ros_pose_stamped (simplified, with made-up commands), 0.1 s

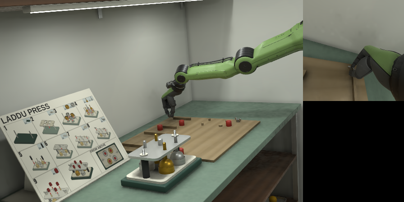R 552 -669 39, 1 0 -100, 30 -95 0, 4, tips 15 33 124, 16 60 126, 6 44 68, -10 40 61. Base. Camera 1137 1185 521, -26 -94 -21, -96 28 -10
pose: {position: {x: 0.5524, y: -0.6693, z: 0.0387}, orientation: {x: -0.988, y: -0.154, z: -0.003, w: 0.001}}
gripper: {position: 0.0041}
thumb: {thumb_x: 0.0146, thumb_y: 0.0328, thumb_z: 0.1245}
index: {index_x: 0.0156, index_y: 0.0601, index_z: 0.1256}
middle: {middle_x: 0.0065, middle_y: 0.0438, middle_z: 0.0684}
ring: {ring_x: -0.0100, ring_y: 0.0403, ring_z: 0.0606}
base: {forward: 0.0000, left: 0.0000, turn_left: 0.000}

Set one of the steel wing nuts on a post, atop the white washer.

pose: {position: {x: 0.5569, y: -0.6655, z: 0.0784}, orientation: {x: -0.991, y: -0.136, z: -0.003, w: 0.001}}
gripper: {position: 0.0000}
thumb: {thumb_x: 0.0155, thumb_y: 0.0378, thumb_z: 0.1235}
index: {index_x: 0.0162, index_y: 0.0551, index_z: 0.1245}
middle: {middle_x: 0.0064, middle_y: 0.0437, middle_z: 0.0664}
ring: {ring_x: -0.0100, ring_y: 0.0413, ring_z: 0.0594}
